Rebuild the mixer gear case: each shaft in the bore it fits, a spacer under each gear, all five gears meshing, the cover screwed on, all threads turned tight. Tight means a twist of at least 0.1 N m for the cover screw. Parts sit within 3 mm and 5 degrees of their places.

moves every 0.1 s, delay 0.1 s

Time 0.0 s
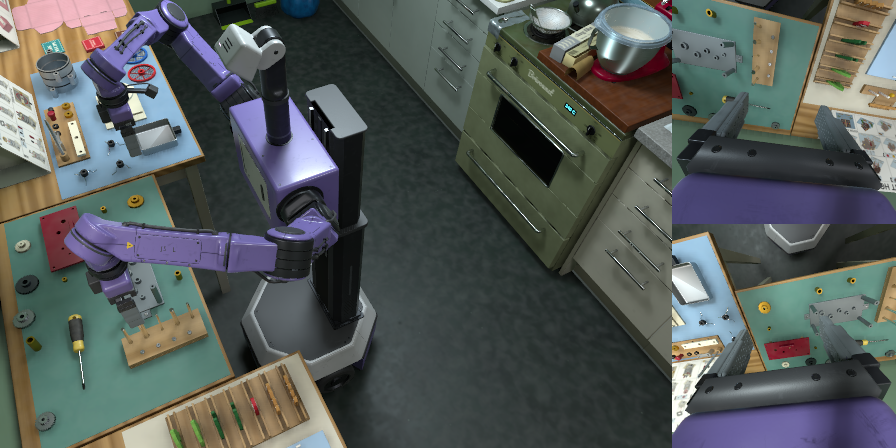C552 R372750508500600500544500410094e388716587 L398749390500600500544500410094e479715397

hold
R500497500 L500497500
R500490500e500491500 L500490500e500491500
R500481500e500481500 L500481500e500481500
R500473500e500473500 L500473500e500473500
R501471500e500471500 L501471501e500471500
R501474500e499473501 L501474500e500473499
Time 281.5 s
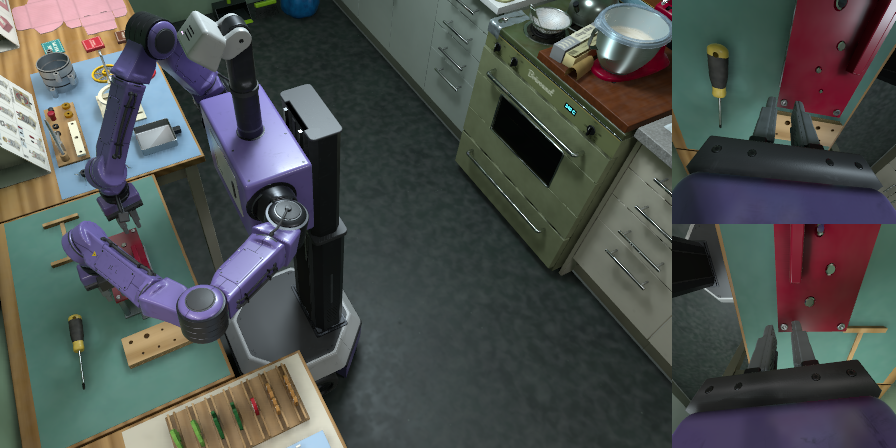C552 R365799477500600500420500440023e397687529 L367799425500600500589500546023e438741380

R500491500500478500500e488499514 L500490500500477500500e501490502
R500496500500456500500e476503519 L500496500500455500500e501485503
R500499500500440499500e467507523 L500499500500437500500e501481504
R500500501500433500500 L500500501500430500500
R500500500500431500500 L500499500500429500500
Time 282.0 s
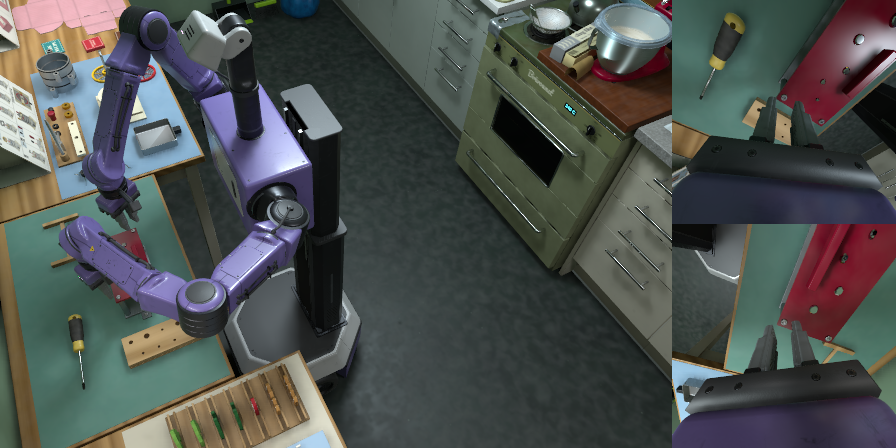C552 R365796477500600500457500410023e392686536 L367796425500600500555500584023e438736381

R500499500500431500500e465515523 L500499500500428500500e501478507
R500500500500431500500 L500499500500428500500
R498499500500435500500e466520522 L500500500500428500500
R492496504500451500500 L500500500500428500500
R485490508500470500500 L500500500500429500500e500479510
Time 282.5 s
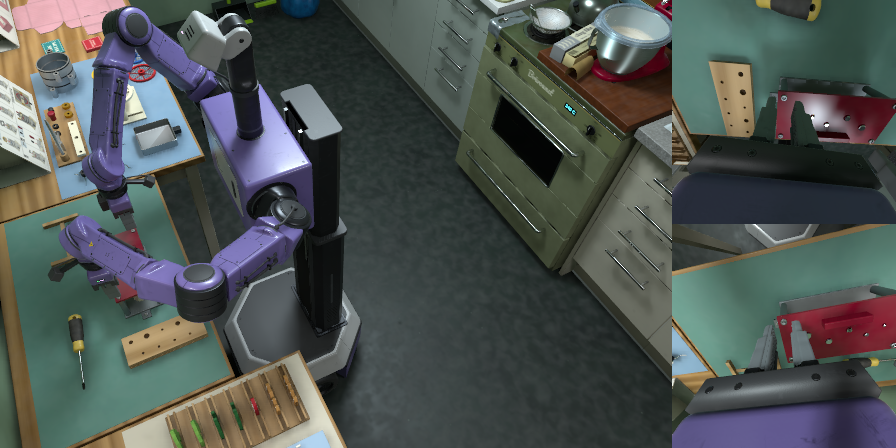C552 R365796477500600500552500414023e377693545 L367796425500600500456500590023e439727384

R472480515500481500500 L500499500500429500500
R461472522500483500500 L500500499500432500533
R451466526500481500500e489511540 L495501498498449501500
R447465529500480500500e490513538 L489502495495469501500
R446464529501480500500e491514533 L479504491491482501500
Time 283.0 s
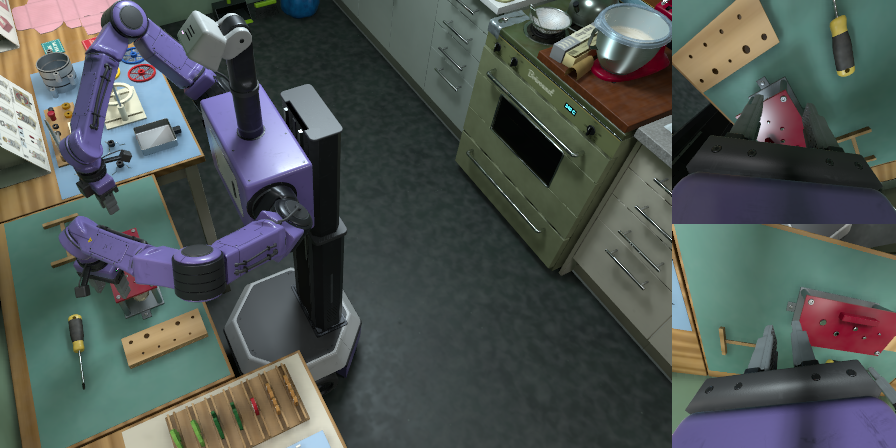C552 R351786485500600499576499435023e371697558 L366796425499600499402500519056e439717388

R446464529501480501500e492514528 L471507486487486501500
R447464528501480501500 L466510482484485500500
R449465527500480501500 L465511482483484500500e463504533
R458471523500484500500 L466514483482483499500
R469478517500488500500 L468518484482483499500
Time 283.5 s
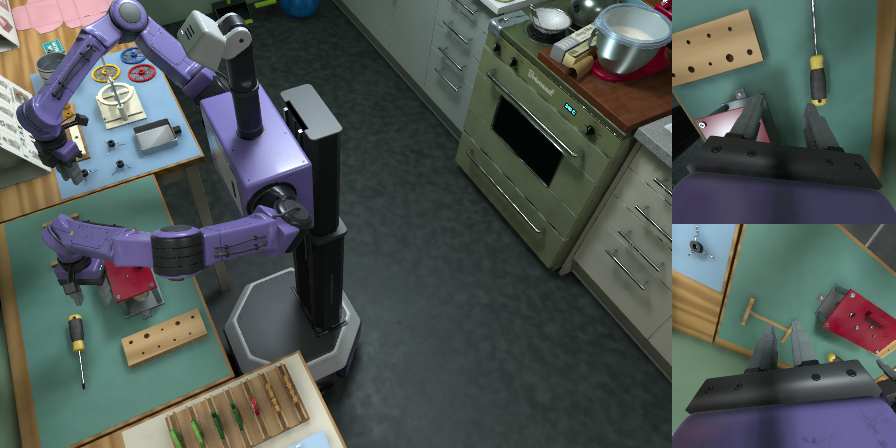C552 R329771497500600499592500460023e368703570 L354799419502598480400501495056e428716399

R483488509 L470522483482483498500
L471524483483484497500
L473525485484485497500
L477525488486487497500
L484522493490491498500
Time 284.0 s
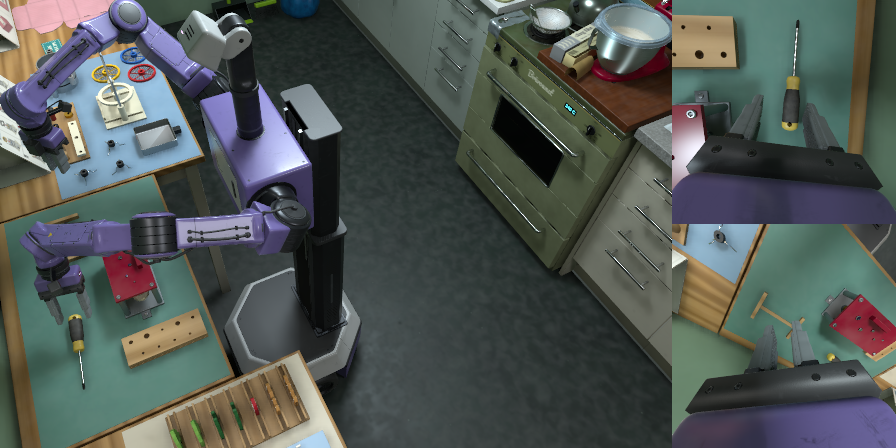C552 R323767500500600499595500468023e367705571 L342808412513590458404501471056e411725416

L491518496494495499500
L496512499
L499506499
hold
L500500500500500500500
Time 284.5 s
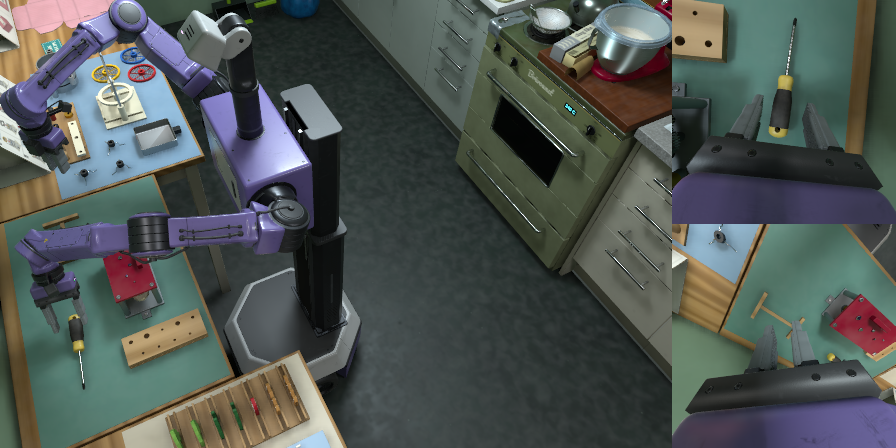C552 R323767500500600500595500468023e367705571 L338814411518587453406500465056e405735423

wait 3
L501505500
L501510500
L501519500
L500524500
L500524500e497517500
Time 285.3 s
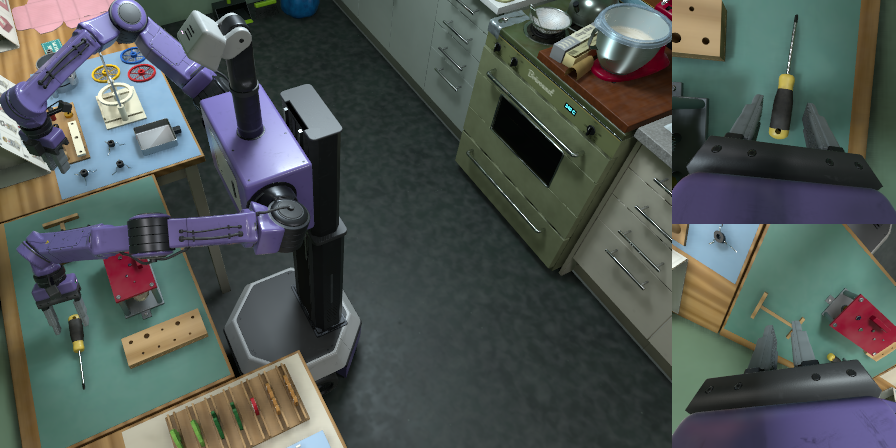C552 R323767500500600500595500467023e367705571 L338817411518587453406500465056e405737423

L500519500
L500511500
L500505500
hold
hold
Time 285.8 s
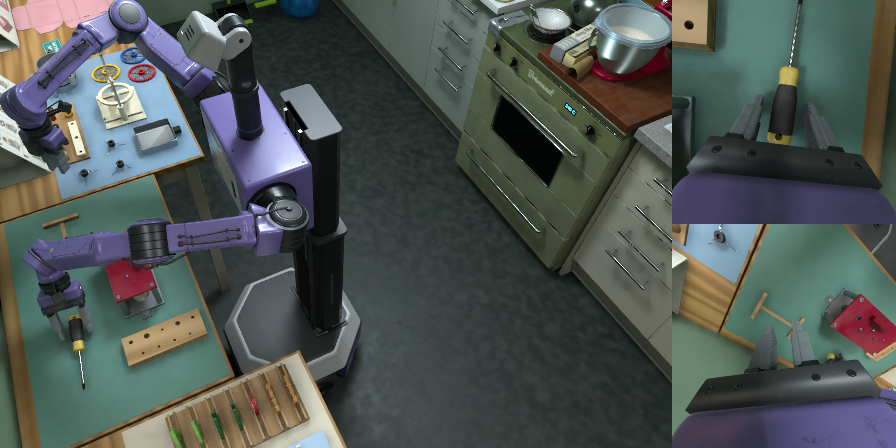C552 R323767500500600500595500467023e367705571 L338824411518587453406500465056e404742424

hold
L500500500500500500460
L500500499500500500460
L500500500500500500461
hold
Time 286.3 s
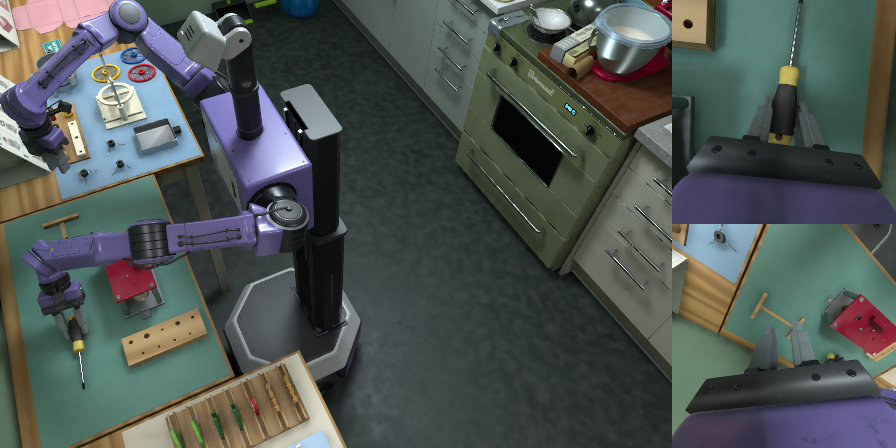C552 R323767500500600500595500467023e367705571 L338825411518587453406500465032e404742424

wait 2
L500490500
L501479500
L501462502501500501500
L501452506504499502500
L502451514510499504500e514465486
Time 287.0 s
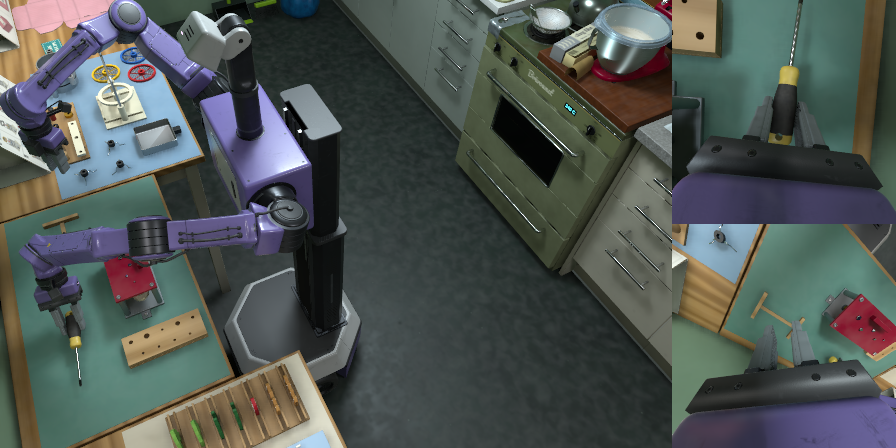C552 R323767500500600500595500467023e367705571 L338817411517587454406500465032e405738423

L503457521516499506500e516468479
L504465528520499507500
L504469531522499508500
L504470533523498509500
L504470533524498509500
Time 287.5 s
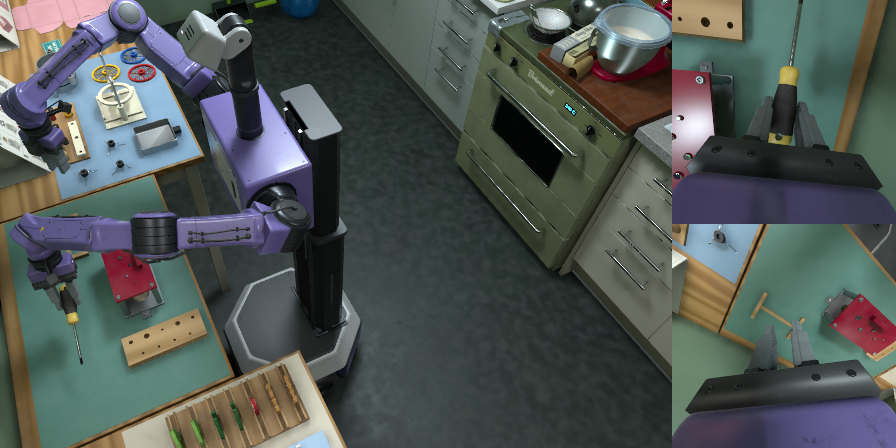C552 R323767500500600500595500467023e367704571 L340801421509597476407499464032e412724415

L504469533524499509500
L504469533524499509500
L503468534524499509500
L503468533524499510500e522498473
L503467534524499510500
